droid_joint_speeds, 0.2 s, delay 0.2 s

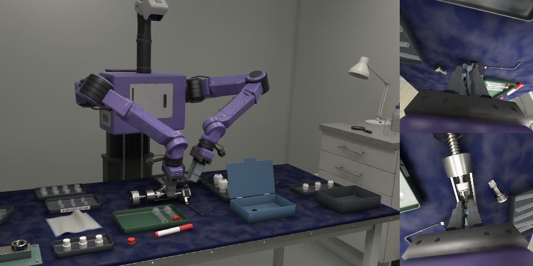R joints 102 18 53 107 -53 -64 10, 357 -31 38, -23 5 -97, -96 13 24, 13. L joints 108 42 51 125 -70 -45 -16, 368 61 85, -6 -40 -91, 99 -15 0, 25. Torso joints 734. Base. Camera 1720 -790 581, -82 53 -20, 54 84 4

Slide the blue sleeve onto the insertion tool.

[0.02, 0.01, 0.01, 0.01, 0.02, -0.01, 0.00, 0.89, 0.00, 0.00, 0.00, 0.00, 0.00, 0.00, 0.00, 0.74, 0.000, 0.000, 0.000, 0.00]
